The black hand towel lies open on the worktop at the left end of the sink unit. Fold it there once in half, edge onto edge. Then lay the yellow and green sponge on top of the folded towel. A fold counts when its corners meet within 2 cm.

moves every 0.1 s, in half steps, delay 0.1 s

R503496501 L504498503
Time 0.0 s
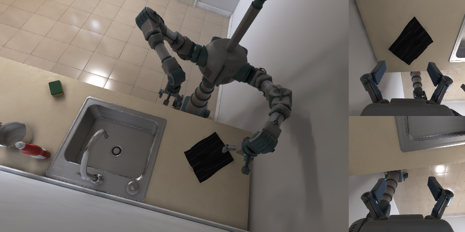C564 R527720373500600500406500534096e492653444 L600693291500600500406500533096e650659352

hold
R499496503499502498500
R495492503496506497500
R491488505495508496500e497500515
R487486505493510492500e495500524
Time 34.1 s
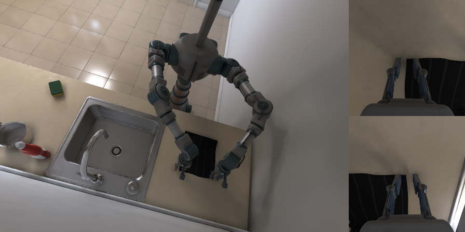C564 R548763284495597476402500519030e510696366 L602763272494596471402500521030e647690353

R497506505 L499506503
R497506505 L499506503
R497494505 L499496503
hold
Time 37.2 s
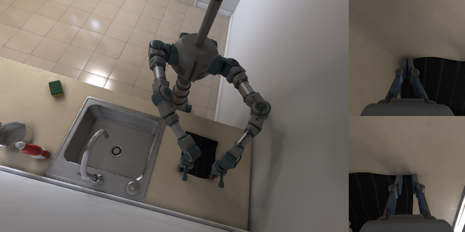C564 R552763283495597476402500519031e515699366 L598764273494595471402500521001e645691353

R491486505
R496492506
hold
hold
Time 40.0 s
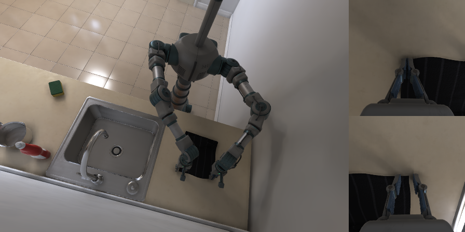C564 R550765283495597476402500519030e513699366 L598764272494595471402500521001e645691353

hold
R497500505
R497502505
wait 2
R499504503
R499504503500500500492
R501504504
R505504503500500500483
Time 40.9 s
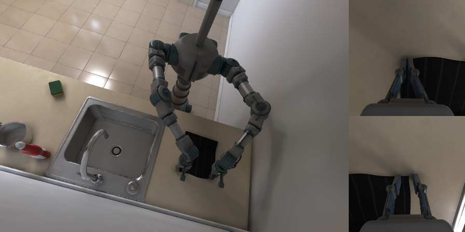C564 R550765283496597476402500519028e513699366 L598764273494595471402500521001e645691352

R507504502
R507504502500500500493
R507504502500500500493
R505504503
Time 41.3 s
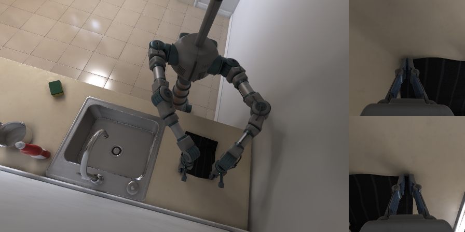C564 R552765282496597476402501519003e516701366 L598764273494595471402500521001e645691353

R506504504500500500495
R506504504
hold
hold
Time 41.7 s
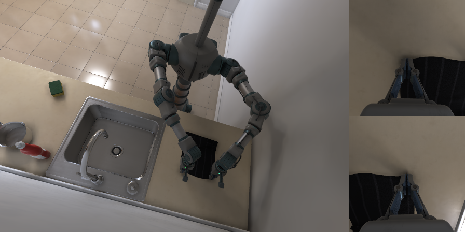C564 R553765282496597476402501519002e518702366 L598764273494595471402500521001e645691352

R497500505 L499494503
R497480509495502497500 L496474506496500495500
R494452515492502494500 L494448508493502492500
R488418521488502489500 L492420513490502489500
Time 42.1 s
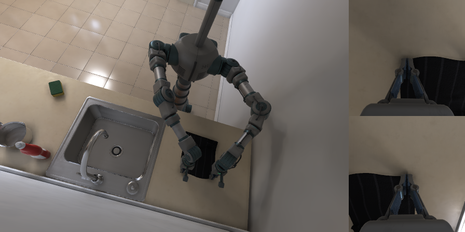C564 R554764282496597475402501520002e515699366 L598762273495595470402502521001e645690353

R489396525486504484500 L489402518487502485500e488440514
R489388525486504482500 L489394518486504482500
R488390521484504484500 L489394516486504484500
R492392515484504489500 L493396511485502486500
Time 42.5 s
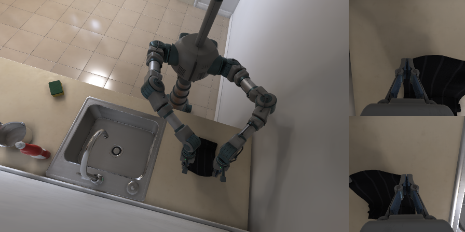C564 R551741287506593463403515521002e496679371 L596740276506591460404516523001e644674358

R499390509482504491500 L497396505484504490500e492456520
R502390506480506498500e500446525 L502394499482506497500e501460523
R504390501478508505500e516446524 L503392497480506502500e510468524
R508390498477508507500e526452523 L506390492478506505500e513474521
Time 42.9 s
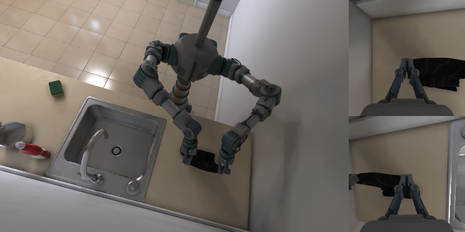C564 R551717288508586450405522522002e494665378 L595717276508585448406523523001e646664364

R507394496477508507500 L505392490481508506500e511478520
R506392492477508506500 L504392488479508507500e508478518
R503392491477508506500 L503390489478508505500
R501390489475508506500 L500388487477508506500
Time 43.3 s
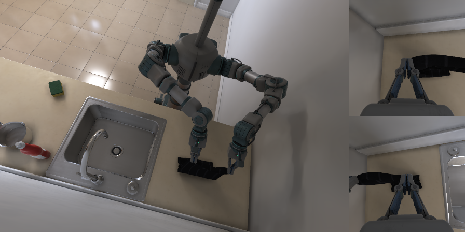C564 R553694286500576435405521524002e500656383 L597693273501576435406523525001e650658369

R503390489473506509500 L499390485473506509500
R499390485470508510500 L499390484470506510500e504486513
R499394484468508511500 L498392482470508510500e500486513
R498390482468508511500 L498388482468508511500e499490509
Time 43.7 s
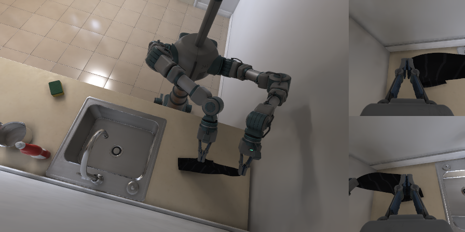C564 R554670282492561421405520525002e509650387 L597669269492561421406521526001e651654373

R498394482469506508500 L496394482467508509500e497494503
R498406486471506507500 L497406484472506509500e494496500
R496426489477506508500 L496426489477506508500e492498496
R497444492483504506500 L496444493482504504500
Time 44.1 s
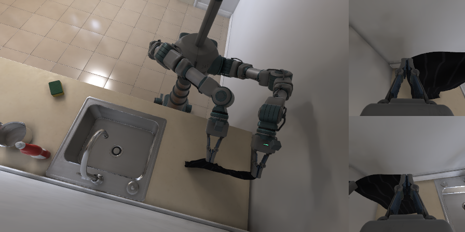C564 R554649278484542411405519526002e518650389 L598648265484542411406520526001e650653374

R497462497487502504500 L497460497489502504500
R496480499 L496478499494502502500
hold
hold
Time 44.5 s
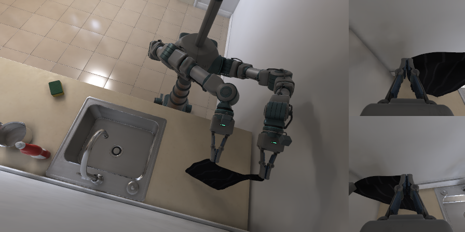C564 R554642277482535408405518526002e520650389 L597641264482535408406520527001e650653374

hold
hold
hold
R496496508
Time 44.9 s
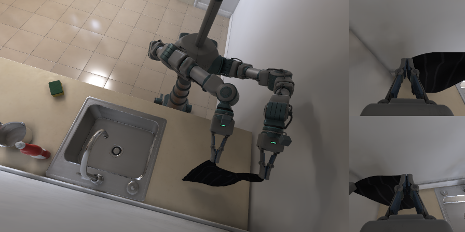C564 R554642277482535408405518526002e520650389 L597641264482535408406520527001e650653374

L495498504
hold
hold
hold
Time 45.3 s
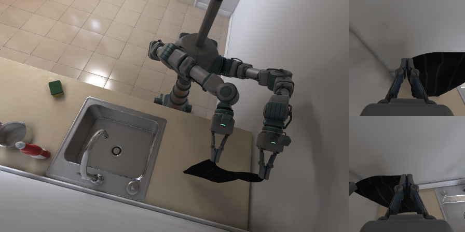C564 R554642277482535408405518526002e520650390 L597641264482535408406520526001e650653374

hold
hold
hold
hold
